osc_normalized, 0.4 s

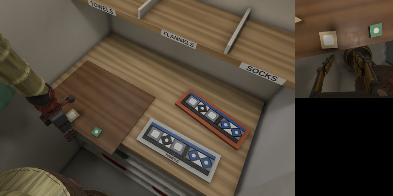R 343 186 22, 0 -1 -100, -18 -98 1, 69. Base. Camera 193 -290 845, 49 27 -83, 52 -85 3

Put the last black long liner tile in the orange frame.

[0.093, 0.003, 0.000, 0.000, 0.000, 0.000, -0.05, 0.000, 0.000, 0.000]
